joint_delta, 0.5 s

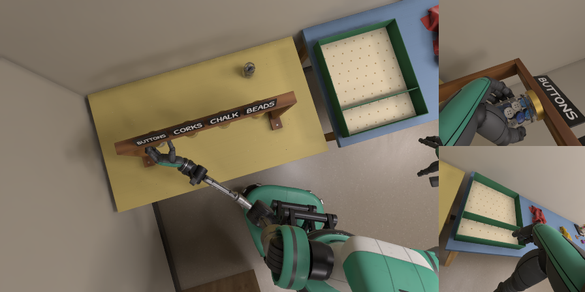R joints 86 63 -42 126 -106 103 -128, 446 -220 352, 0 0 -100, 100 0 0, 96, tips 15 -12 123, 21 106 124, 4 106 125, -13 107 122, -28 104 102. L joints 21 3 62 103 -12 -1 107, 378 715 283, 82 38 43, 43 -90 -2, 50, tips 16 -14 124, 21 -79 125, 4 -78 125, -12 -77 122, -27 -76 109. Torso joints 218. Base. Camera 327 463 1247, 7 2 -100, 14 -99 -1

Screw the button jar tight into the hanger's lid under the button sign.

R499500500500500499500500 L844357686442404679204485t499496500i500502500m500501500r500501500l500501500 B500500501
